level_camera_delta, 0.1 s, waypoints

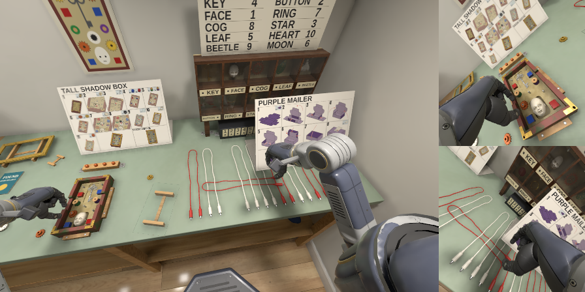R 181 476 333, 0 100 0, -31 0 95, 24, tips 15 19 124, 15 74 125, 7 43 74, -10 40 66, -21 39 59. L -520 550 224, 0 100 1, 11 1 -99, 10, tips 15 -29 125, 15 -64 125, 7 -44 72, -10 -41 64, -22 -40 58. Base. Camera 620, 0 73 68, 100 0 0

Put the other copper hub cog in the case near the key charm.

R500500500500500500501t500500500i500499500m500500500r500500500l500500500 L450492466501513500499t500500500i500501500m500500502r500500502l501500500 B500500500
